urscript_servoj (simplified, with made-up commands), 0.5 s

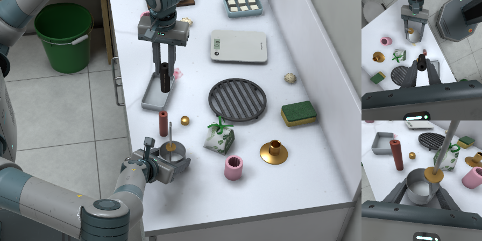R joints -66 138 42 129 4 -25 99, 599 -87 25, 52 63 -58, 77 -64 0, 79. L joints 135 8 -113 76 -44 89 127, 585 -3 316, 1 0 -100, -93 36 -1, 26. Torso joints 548. Camera 438 -1201 1495, 10 65 -76, 99 -15 1
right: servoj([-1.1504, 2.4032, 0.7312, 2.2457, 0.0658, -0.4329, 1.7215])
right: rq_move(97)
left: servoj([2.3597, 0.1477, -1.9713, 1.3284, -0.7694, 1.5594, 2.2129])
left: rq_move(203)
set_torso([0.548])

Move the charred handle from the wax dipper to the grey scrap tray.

right: servoj([-1.1549, 2.4008, 0.7345, 2.2465, 0.0608, -0.4371, 1.7210])
right: rq_move(117)
left: servoj([2.3229, 0.4018, -2.0535, 1.6171, -0.8978, 1.4367, 2.1965])
left: rq_move(255)
